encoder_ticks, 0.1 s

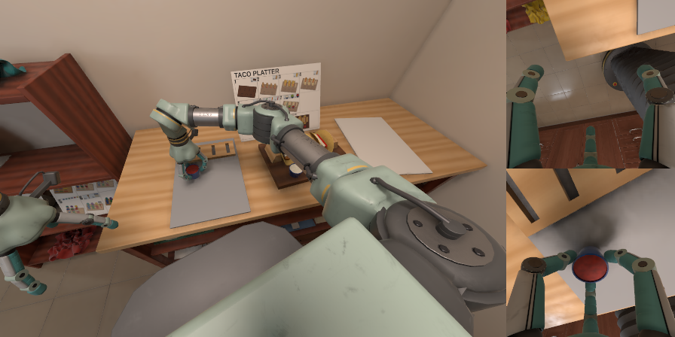R joints 79 11 -83 73 -137 111 6, 563 -29 46, 0 0 -100, -95 -32 0, 47, tips 0 -32 146, 27 16 147, -27 15 146. L joints 100 58 -90 128 -118 114 -57, 381 261 168, 0 0 -100, 0 -100 0, 142, tips 0 82 147, 71 -41 147, -71 -41 147. Torso joints 374. Base. Head -29 50. Camera 94 -35 554, 56 -31 -77, -48 -88 0
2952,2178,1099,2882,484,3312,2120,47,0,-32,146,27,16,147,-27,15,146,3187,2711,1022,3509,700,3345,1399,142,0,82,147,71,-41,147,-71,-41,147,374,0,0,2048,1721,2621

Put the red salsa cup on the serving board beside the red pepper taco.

2989,2210,1100,2933,504,3345,2113,32,0,-28,145,21,12,145,-22,13,145,3187,2710,1022,3510,700,3346,1399,142,0,82,147,71,-41,147,-71,-41,147,374,0,0,2048,1721,2621
